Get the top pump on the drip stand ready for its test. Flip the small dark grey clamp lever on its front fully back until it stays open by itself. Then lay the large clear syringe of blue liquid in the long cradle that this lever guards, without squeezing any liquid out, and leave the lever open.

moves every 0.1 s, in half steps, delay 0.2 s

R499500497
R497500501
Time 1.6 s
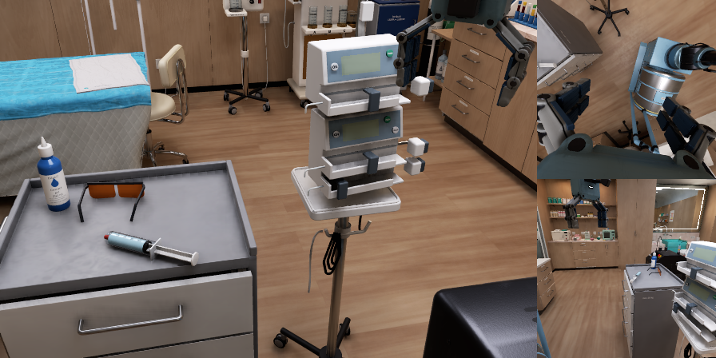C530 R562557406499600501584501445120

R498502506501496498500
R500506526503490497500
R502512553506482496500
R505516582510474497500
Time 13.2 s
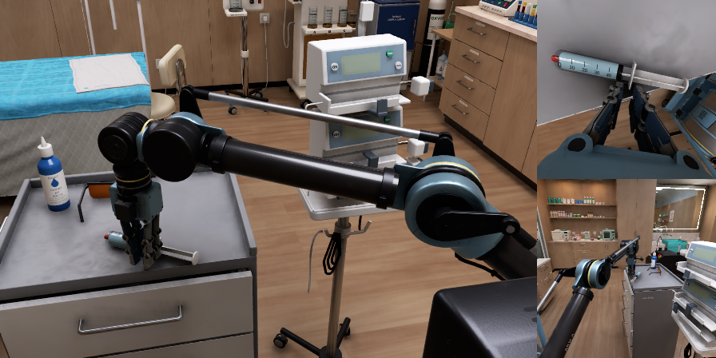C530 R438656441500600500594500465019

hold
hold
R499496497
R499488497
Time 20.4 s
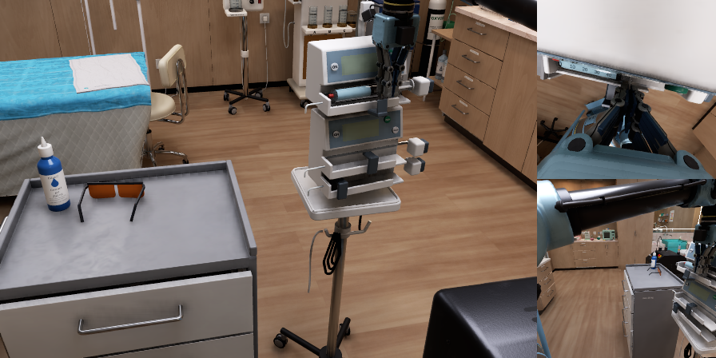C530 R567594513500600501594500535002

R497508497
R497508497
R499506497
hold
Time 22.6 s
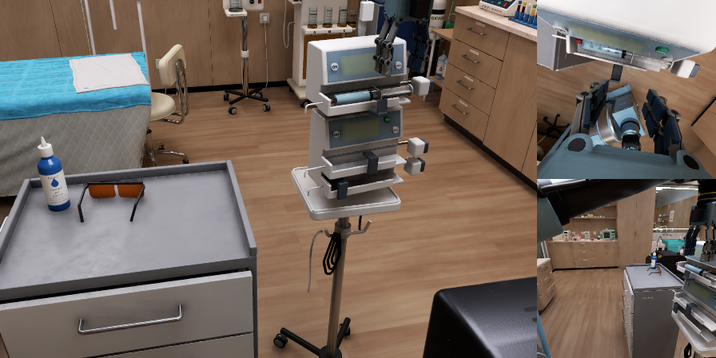C530 R571577504499600501593500536081

R508494475
R502498490
hold
hold
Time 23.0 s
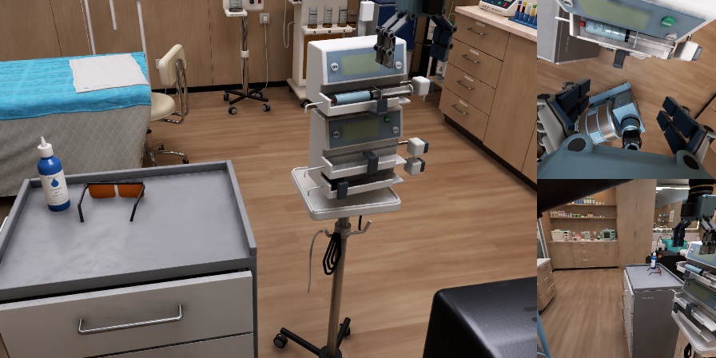C530 R574574497500600501593500535120

hold
hold
hold
hold
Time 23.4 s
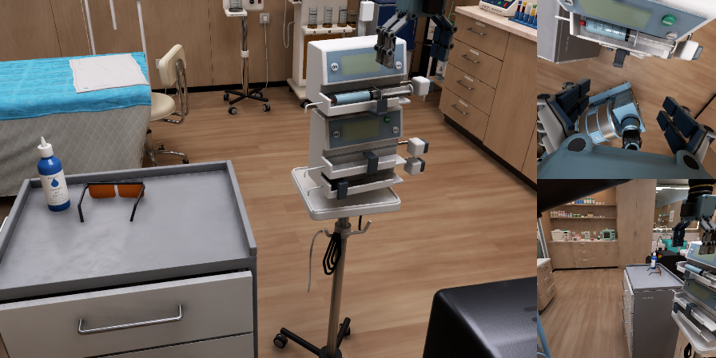C530 R574574497500600501593500536120

hold
hold
hold
hold
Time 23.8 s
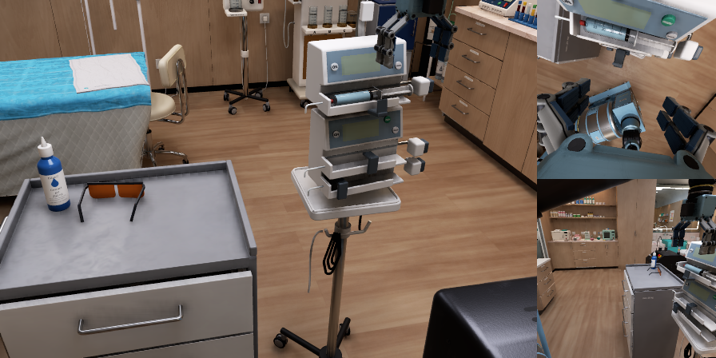C530 R574574497500600501593500536120

done
